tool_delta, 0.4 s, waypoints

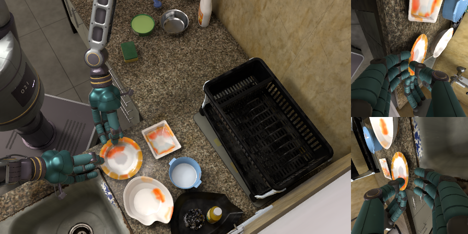R -260 1395 377, 66 70 27, -68 71 -18, 30, tips 0 -30 232, 37 28 235, 0 28 235, -37 27 234. L -190 1400 492, 15 71 -69, 43 -67 -60, 0, tips 0 14 231, 37 -8 232, 0 -12 234, -37 -11 234. Camera 1459, 5 92 39, 100 -5 0

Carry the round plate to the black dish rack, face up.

R495498509503513516499t500500499i500500500m500500500r500500500 L500501499499497497500t500477488i500511495m500515494r500511496
